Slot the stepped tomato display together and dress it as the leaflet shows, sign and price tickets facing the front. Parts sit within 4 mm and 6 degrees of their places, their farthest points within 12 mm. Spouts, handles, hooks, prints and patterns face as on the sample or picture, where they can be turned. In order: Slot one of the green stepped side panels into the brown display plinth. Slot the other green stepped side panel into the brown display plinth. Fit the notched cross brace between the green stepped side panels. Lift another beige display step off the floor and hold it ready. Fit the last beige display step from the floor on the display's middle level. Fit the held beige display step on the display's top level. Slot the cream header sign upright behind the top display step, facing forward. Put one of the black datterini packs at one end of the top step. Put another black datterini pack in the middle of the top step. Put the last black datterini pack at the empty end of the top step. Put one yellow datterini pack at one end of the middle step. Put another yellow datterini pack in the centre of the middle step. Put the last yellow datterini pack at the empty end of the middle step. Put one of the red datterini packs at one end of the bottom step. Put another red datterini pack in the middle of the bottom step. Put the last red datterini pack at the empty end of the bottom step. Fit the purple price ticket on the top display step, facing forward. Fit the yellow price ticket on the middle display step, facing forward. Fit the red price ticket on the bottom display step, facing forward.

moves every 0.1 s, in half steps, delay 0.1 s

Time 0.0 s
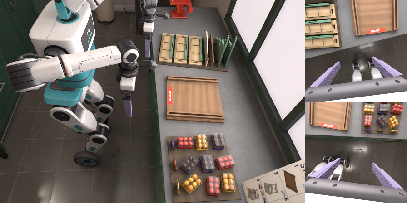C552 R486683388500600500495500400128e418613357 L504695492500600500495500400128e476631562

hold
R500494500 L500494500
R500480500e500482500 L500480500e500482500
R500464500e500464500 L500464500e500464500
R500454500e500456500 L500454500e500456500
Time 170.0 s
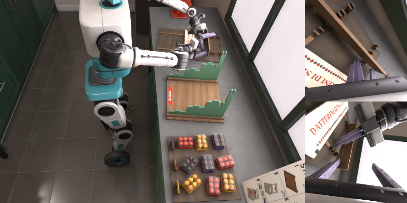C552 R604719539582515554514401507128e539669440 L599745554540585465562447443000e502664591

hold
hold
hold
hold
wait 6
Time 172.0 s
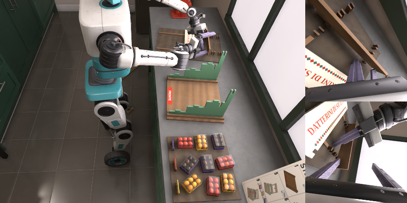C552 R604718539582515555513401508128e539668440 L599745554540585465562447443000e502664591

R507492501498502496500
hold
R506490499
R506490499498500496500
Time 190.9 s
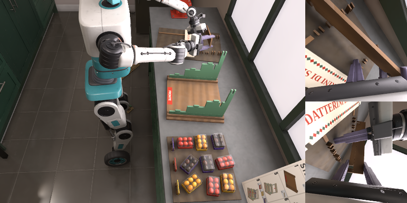C552 R609719545584517551501405530053e536668449 L599745554540584465562446443000e502664591

hold
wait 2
R506506502
R509508502
R506508502
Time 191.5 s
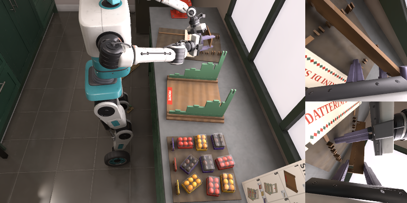C552 R609719545584517551501405530053e536669449 L599745554540584465562446443000e502664591

hold
hold
R503502503 L483546502
R503498503 L485542503504502508500
R504492501 L487534503503500505500
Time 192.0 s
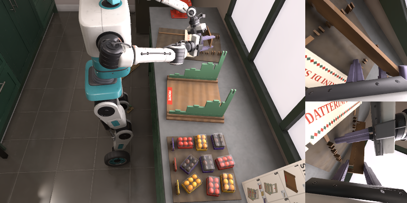C552 R609719545584517551501405530053e536668449 L599745554540585465562447443000e502664591

R504486501 L490526502502500504500
R504482501 L489510504
R502478501 L488494508502500501530
R500480500 L486470514
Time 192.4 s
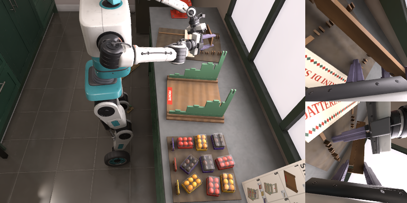C552 R610716545584517551501405530053e538665448 L598745555540585465563447443000e501663593

R500482500 L482446519500498500500e479460529
R496488499503500500500 L472438521501494508500
R488496498 L464440522503488515500
R475504495503500500500 L458446520504478524500
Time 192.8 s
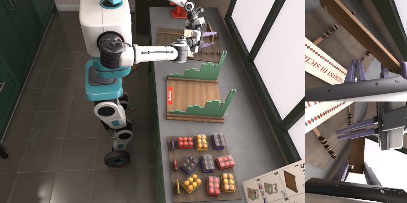C552 R609712545584517551501404529053e538664446 L593733559538586467566449445028e496654599

R464508491506500499500 L456450518506470531500
R450512485508500499500e503508487 L456452516506468534500
R442514483508500499500 L454452511506466536500
R437514485508500499500 L451452512505464538500
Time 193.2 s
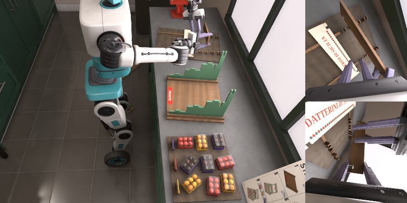C552 R600714542584514552501403525053e539665443 L583722563524594478586469461030e497644599

R437516485507500501500 L454454511506466536500
R437516485507500501500 L461460509504472532500
R439514483508502499500e495522493 L468468507504478527500
R440514484508502499500e494520498 L479480503503484518500
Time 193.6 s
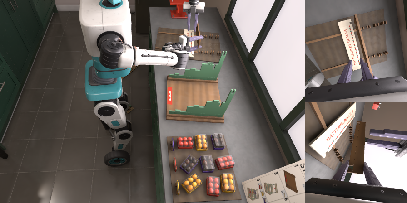C552 R586718539584512553502402520053e539670440 L574712565504599485598494483030e500638596

R443512487508500499500e493520499 L490490502502492510500
R454512490507500501500e494518498 L496496502
R466510490504500501500 L499500502500500500500
R480506496503500500500
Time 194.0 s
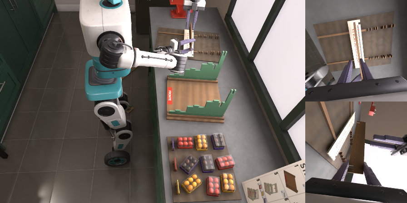C552 R574720536584509553502401514053e537674440 L572710566498599486599500488030e501637595

R491502498
hold
hold
hold
